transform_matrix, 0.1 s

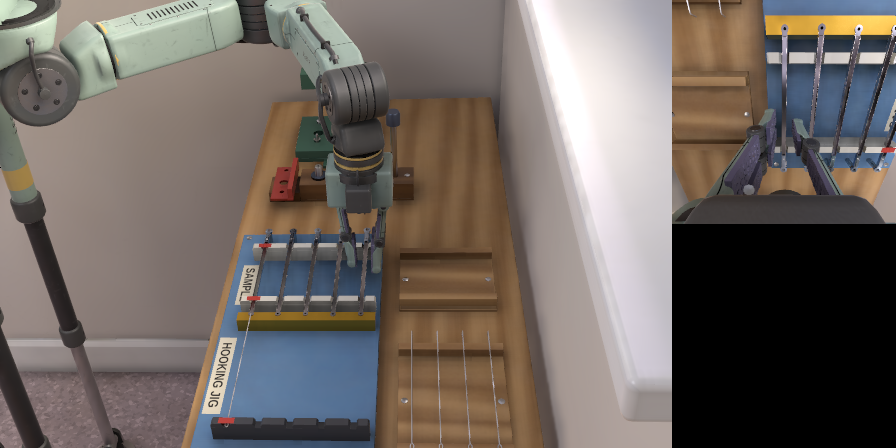R 676 -192 37, 0 0 -100, -99 11 0, 20. Camera 645 -1151 785, 0 81 -59, 100 -4 -6
matrix: -0.113 -0.994 0.001 0.676 -0.994 0.113 0.000 -0.192 0.000 -0.001 -1.000 0.037; gripper: 0.020

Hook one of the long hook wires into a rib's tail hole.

matrix: -0.113 -0.994 0.001 0.682 -0.994 0.113 0.001 -0.217 -0.001 -0.001 -1.000 0.052
